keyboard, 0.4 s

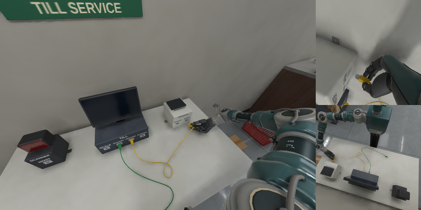R 233 595 439, -100 9 -2, 9 99 5, 9, tips 14 33 124, 23 58 125, 6 56 125, -10 43 55, -22 42 51. Base. Camera 648, 0 68 74, 100 0 0

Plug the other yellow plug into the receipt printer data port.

> a5 f1 w14 k1 l1 x9
